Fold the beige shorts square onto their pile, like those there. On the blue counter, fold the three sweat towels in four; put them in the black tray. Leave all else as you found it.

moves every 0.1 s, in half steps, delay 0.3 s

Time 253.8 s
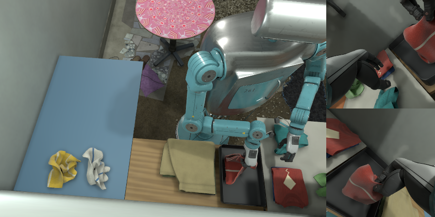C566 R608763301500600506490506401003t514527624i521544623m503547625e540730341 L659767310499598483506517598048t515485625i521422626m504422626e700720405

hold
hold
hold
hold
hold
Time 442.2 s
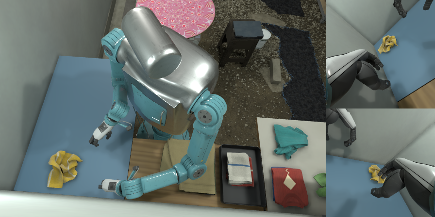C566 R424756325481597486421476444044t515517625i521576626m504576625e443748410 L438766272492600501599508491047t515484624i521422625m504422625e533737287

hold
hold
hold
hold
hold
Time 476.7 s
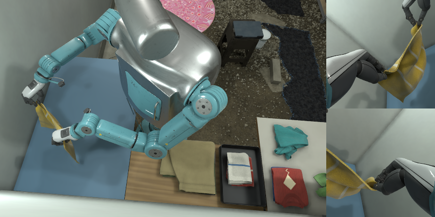C566 R349731362473592473434462435000t515532624i521546624m504545625e418705450 L392731316470595492592531524003t514463625i521447627m505444624e498710308

L500498500
hold
hold
hold
hold
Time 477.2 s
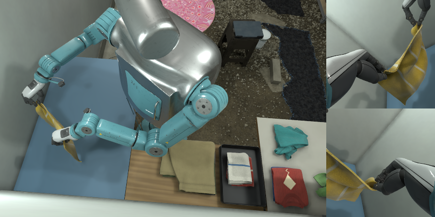C566 R349732362473593473434462435000t515532624i521546624m504545625e418705450 L392731316470595492592531524003t514463625i521447627m505444624e498711309

hold
hold
hold
hold
hold
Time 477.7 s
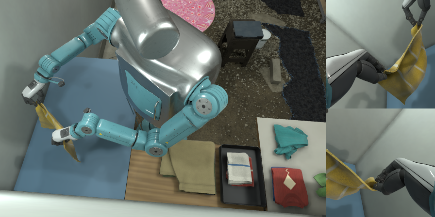C566 R349732362473593473434462435000t515532624i521546624m504545625e418705451 L392731317470595492592531524003t514463625i521447627m505444624e498711309

hold
hold
hold
hold
hold
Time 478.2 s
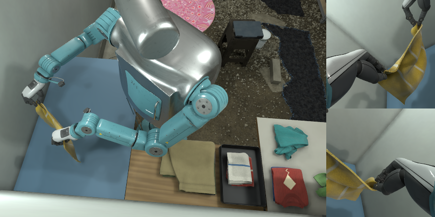C566 R349732362473592473434462435000t515532624i521546624m504545625e418705451 L392731316470595492592531524003t514463625i521447627m505444624e498711309

hold
hold
hold
hold
hold
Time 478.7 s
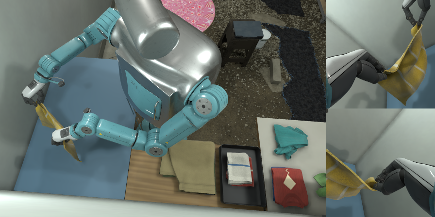C566 R349732362473592473434462435000t515532624i521546624m504545625e418705451 L392731316470595492592531524003t514463625i521447627m505444624e498711309

hold
hold
hold
hold
hold
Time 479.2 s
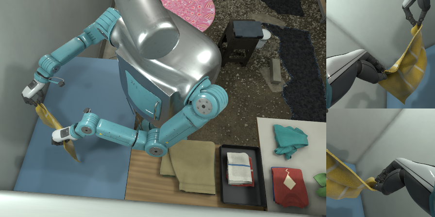C566 R349732362473592473434462435000t515532624i521546624m504545625e418705451 L392731316470595492592531524003t514463625i521447627m505444624e498711309

hold
B494497500
B482489500
B469481500
B459476500
B455473500
B457474501
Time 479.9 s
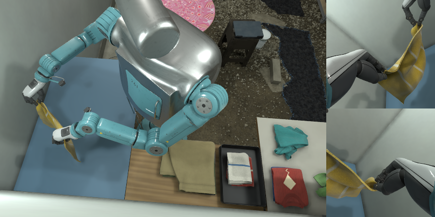C566 R350732367473593474434462435000t515532624i521546624m504545625e420705459 L393732321470595492592531524003t514463625i521447627m505444624e499711317

B464479501
B475486500
B490494500
hold
hold
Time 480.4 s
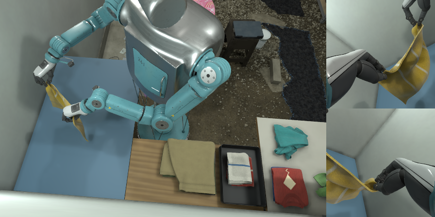C566 R355732394473592473434462435000t515532624i521546624m504545625e425705482 L399731348470595492592531524002t514463625i521447627m505444624e505711341

hold
hold
hold
hold
hold
